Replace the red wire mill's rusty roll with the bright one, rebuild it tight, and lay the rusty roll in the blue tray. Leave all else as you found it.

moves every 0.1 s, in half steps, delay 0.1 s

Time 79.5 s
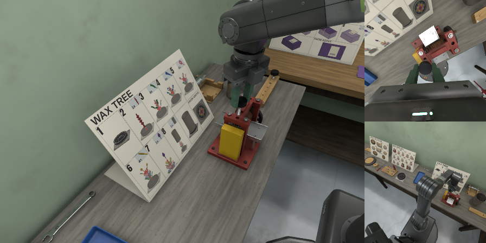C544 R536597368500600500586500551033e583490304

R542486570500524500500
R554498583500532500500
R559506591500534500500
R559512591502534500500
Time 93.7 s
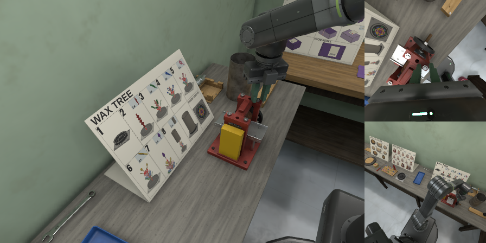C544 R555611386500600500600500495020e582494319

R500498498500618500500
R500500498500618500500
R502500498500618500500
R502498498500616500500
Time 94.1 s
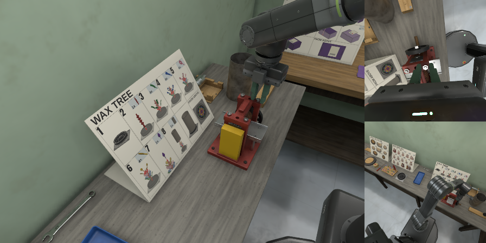C544 R555611386500600500561500421020e582494319

R500498498500618500500
R500498498500618500500
R500500498500618500500
R502500498500618500500
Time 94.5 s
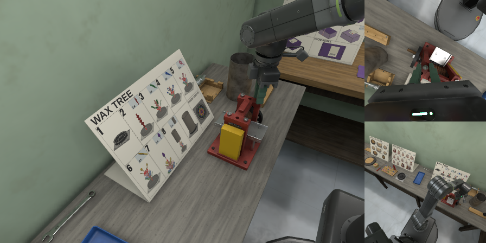C544 R555611386500600500478500402020e582494319

R502498498500616500500
R500498498500616500500
R500498498500618500500
R500500498500618500500
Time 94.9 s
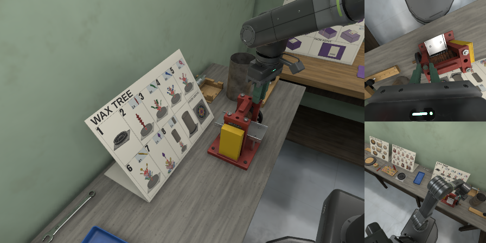C544 R555611386500600500411500454020e582494319

R500498498500618500500
R500498498500618500500
R500498498500618500500
R502500498500618500500
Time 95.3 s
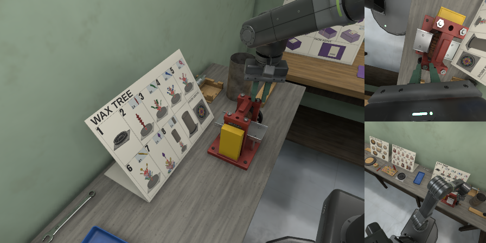C544 R555611386500600500408500538020e582494319

R502500498500618500500
R500498498500616500500
R500498498500616500500
R500498498502618500500
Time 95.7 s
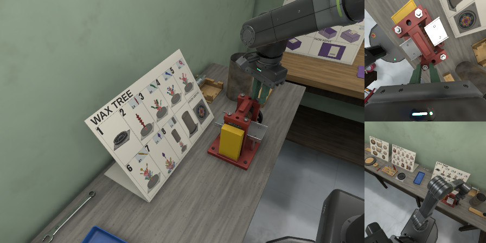C544 R555611386500600500470500595020e582494319

R502500498502592500500
R500498498500546500500
hold
hold
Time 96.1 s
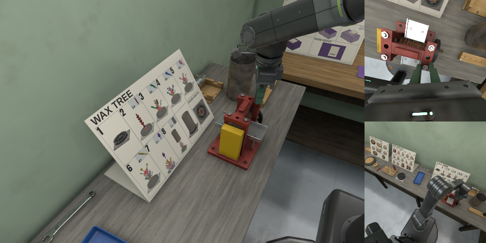C544 R555611386500600500522500597020e582494319

R502500498
hold
hold
R502500498
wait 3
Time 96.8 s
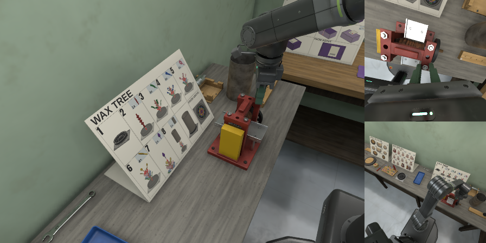C544 R556611386500600500522500598020e582494319

R500498498500500500486
hold
hold
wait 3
R502498498500474500500
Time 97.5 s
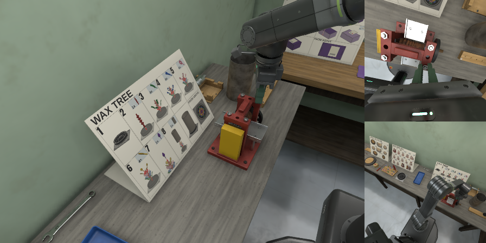C544 R555611386500600500522500598012e582494319

R502498498500428500500
R502498498500394500500
R502498498500384500500
R502498498500382500500
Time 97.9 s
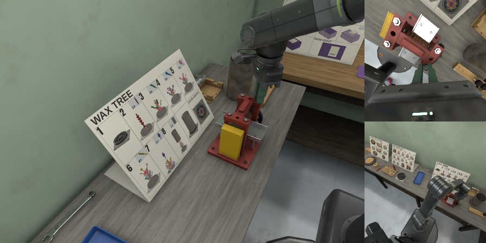C544 R555611386500600500466500594012e582494319

R502498498500382500500
R502498498500382500500
R502498496500384500500
R502498496500384500500
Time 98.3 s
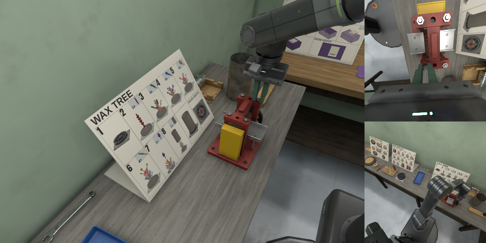C544 R555611386500600500406500535012e582494319

R502498496500382500500
R502498496500382500500
R502498496500382500500
R504498496500382500500
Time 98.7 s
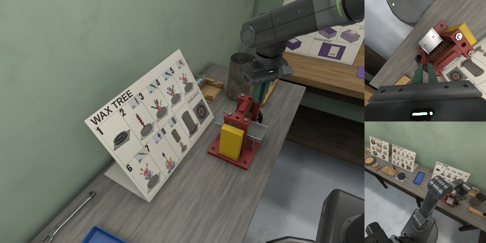C544 R555611386500600500413500451012e582494319

R504498496500382500500
R504498498500382500500
R504498498500382498500
R504498498500382498500
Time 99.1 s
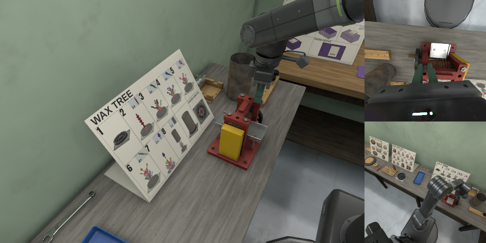C544 R555611386499600500472500404012e582494319

R504498498500384500500
R504498498500384500500
R504498498502382500500
R504498498502382500500
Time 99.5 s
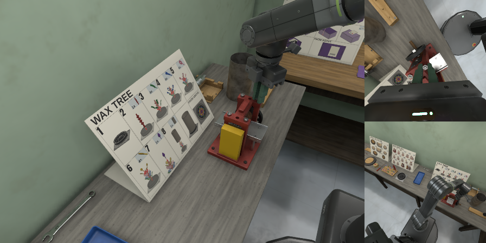C544 R555611386500600499555500416012e582494319

R504498498500382500500
R504498498500382500500
R502498500500382500500
R502498500502408500500
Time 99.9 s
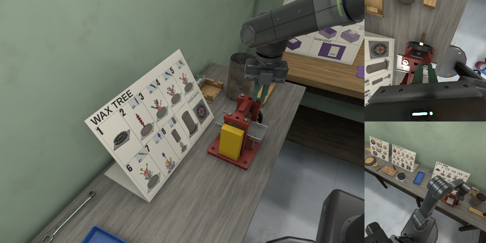C544 R555611386500600500599500489012e582494318

R502498500502454500500
hold
hold
R502498500500502500510
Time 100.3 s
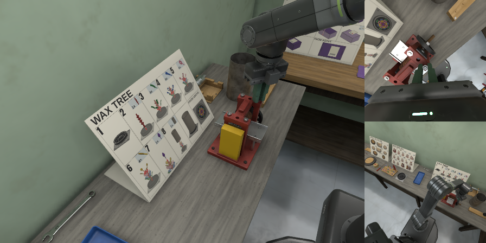C544 R555611386500600500595500530012e582494318

R502498500500502500508
hold
hold
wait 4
R502500498502508500500
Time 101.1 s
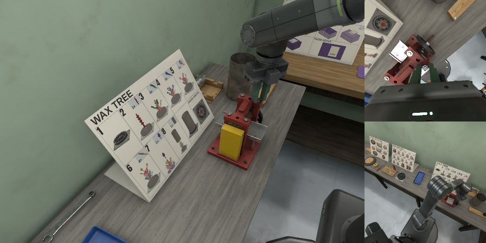C544 R556611386500600500595500530020e582494319

R500500498500548500500
R500498498500592500500
R500498498500614500500
R500498496500618500500
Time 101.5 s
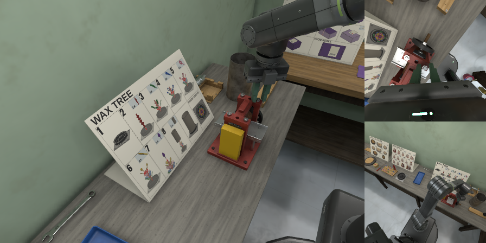C544 R556611386500600500599500485020e582494318

R500500498500618500500
R502500498500618500500
R502498498500618500500
R500498498500618500500
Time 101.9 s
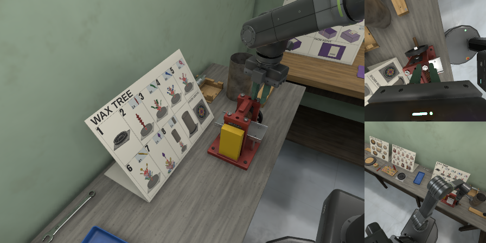C544 R556611386500600500552500414020e582494318

R500498498500618500500
R500500498500616500500
R502500498500616500500
R500498498500618500500
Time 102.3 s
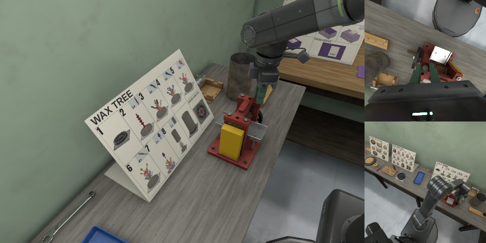C544 R556611386500600500468500405020e582494318

R500498498500618500500
R500498498500618500500
R502500498500618500500
R502498498500618500500
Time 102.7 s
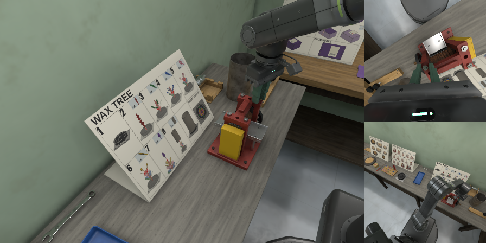C544 R555611386500600500407500464020e582494318

R500498498500618500500
R500498500500618502500
R500500498500616502500
R502500498500616500500
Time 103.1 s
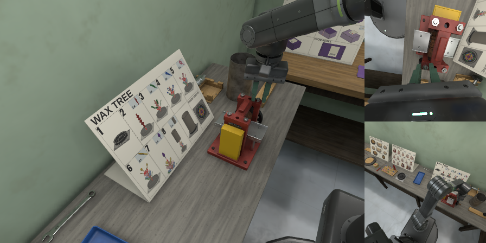C544 R556611386500600500412500548020e582494318

R500498498500618500500
R500498498500618500500
R500498498500618500500
R502500498500610500500
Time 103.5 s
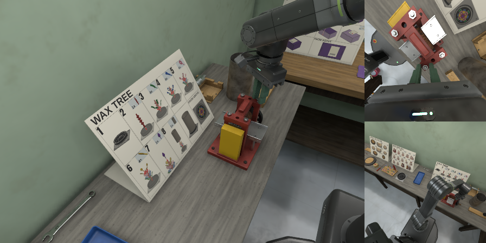C544 R556611386500600500480500598020e582494319

R502500498500570500500
hold
R500498498
hold
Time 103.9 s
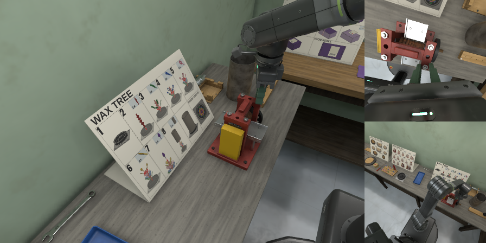C544 R556611386500600500522500598020e582494319

hold
hold
R500498498
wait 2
R500498498502500500486
hold
R500498498500500500500
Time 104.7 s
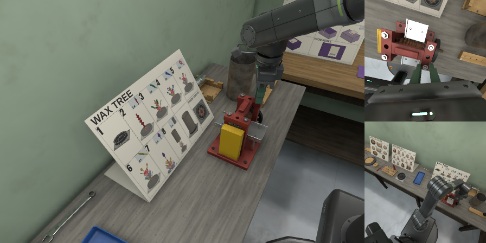C544 R555611386500600500522500598020e582494318

hold
hold
hold
R500498498500474500500
R500498498500428500500
